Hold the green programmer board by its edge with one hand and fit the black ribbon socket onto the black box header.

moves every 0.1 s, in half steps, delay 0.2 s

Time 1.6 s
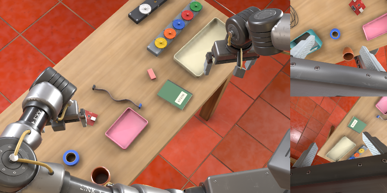C566 R562752385500600500401500485110e618657352 L445779351500600500599500515110e437683295

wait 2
L497500499
L495498498501496497500
L491498495505494496500
L487500495506492495500
L483500492507492492500e488514470
L481502493508490489500e488516464
L481502493510490489500
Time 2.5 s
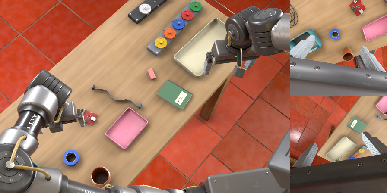C566 R562752385500600500401500485110e618657352 L443779350503600503598496520110e435686290

L481506493510488489500
L480508496511488486500
L483514497514486482500e480548457
L487520500515488480500e481552454
L493522503514488478500e480560457
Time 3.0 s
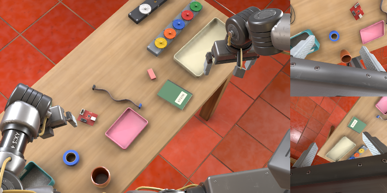C566 R562752385500600500401500485110e618657352 L438781349514598513594483528110e430695278

L498526510516490477500
L506530517517492475500
L512534525517496475500e482584484
L521534536518498472500e483590492
L533534547518500472500e485594505
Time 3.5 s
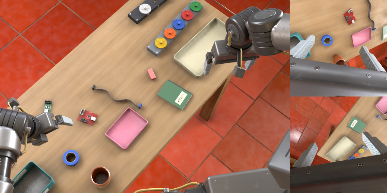C566 R562752385500600500401500485110e618657352 L437787351532590529586459532110e425713270

L544534557518504472500e488594521
L554526568519508474500e494586534
L563524574519510474500e496582548
L570512584518514478500e503570563
L579504589519518480500e507564576
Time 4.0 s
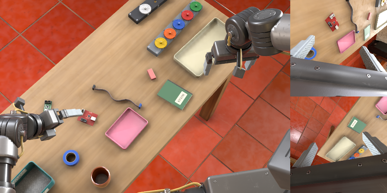C566 R562752385500600500401500485110e618657352 L448795365554574540573435521110e423736276

L585494593518520483500e510550588
L591486592517522485500e515536594
L596474592517524490500e520522603
L597470589517526494500e524504608
L593470580513526500500e529490605
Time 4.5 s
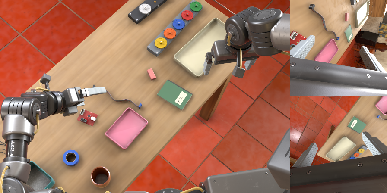C566 R562752385500600500401500485110e618657352 L469795388572557540563422498110e426748300

L585474568510526507500e534480601
L574486554505526515500e537466598
R502500499 L557502542501524526500e538452590
L533518529496520535500e537442580
L508528516493518541500e539440570
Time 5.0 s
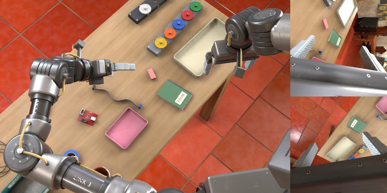C566 R562752385500600500401500485110e618657352 L490789406577558526564427476110e435742326

L483530506490516544500e538440562
L464524499489512547500e536434549
L450516497490510549500e535434541
L440506495490508549500e537438538
L436496495491506546500e534442530
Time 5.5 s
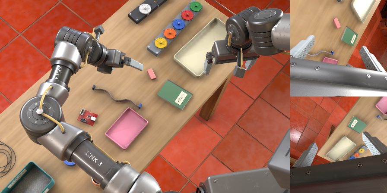C566 R562752385500600500401500485110e618657352 L488796409553584511583452470110e444726340

L434488496493506541500e531444523
L436482495494504538500e528450518
L439476493494502534500e526454514
L446474494494502529500e522462510
L454476495496502524500e519468509
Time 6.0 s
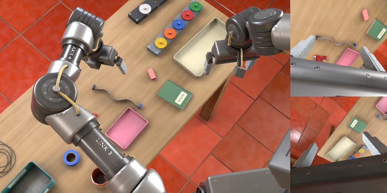C566 R562752385500600500401500485110e618657352 L472794408519598503593483468110e452712346

L463480497497500521500e516474506
L472482497499500516500e511482504
L484488499e505490502
L492494497499500503500e503496501
Le503496501
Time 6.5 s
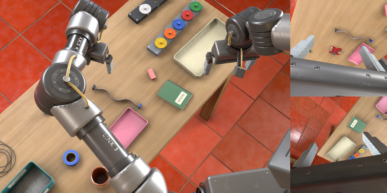C566 R562752385500600500401500485110e618657352 L462788407501600500594499467110e455706347

hold
hold
hold
L500520500500500500460
L500540500500500500460e498516505
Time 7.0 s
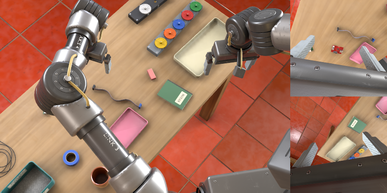C566 R562752385500600500401500485110e618657352 L461787407500600500594500467110e455706347

L500564500500500500460e496528506
L500576500500500500460
L500586500500500500460
L500584500501500502460
L502570499500500500465
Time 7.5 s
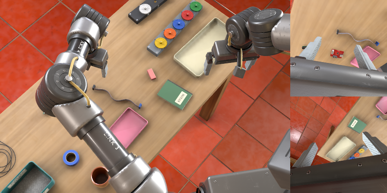C566 R562752385500600500401500485110e618657352 L461801407500600499594500467066e455714349

L502552499
L500528500
hold
hold
hold
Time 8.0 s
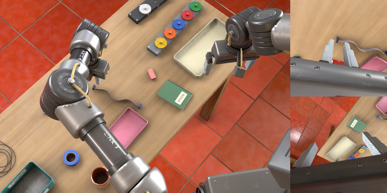C566 R562752385500600500401500485110e618657352 L461815407500600499594499467024e455722351

hold
L501510502501502502500
L502520504
L502530504500504500500
L501534506502504499500
L502534504500504500500
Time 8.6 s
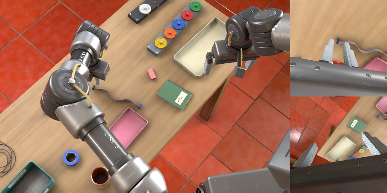C566 R562752385500600500401500485110e618657352 L461818407500600500594500466024e455724352

L501530502
L500524500
L500518500
hold
hold
